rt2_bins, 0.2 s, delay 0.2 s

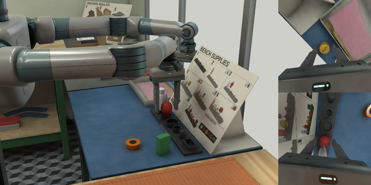R 653 -25 59, 0 0 -100, -98 -21 0, 68. L 790 254 42, 0 -1 -100, -95 31 0, 68. Base. Camera 459 -1288 656, 6 92 -38, 100 -7 -2

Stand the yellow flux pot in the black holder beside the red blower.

0 128 128 153 128 128 128 119 128 128 128 128 128 128 190 128 128 128
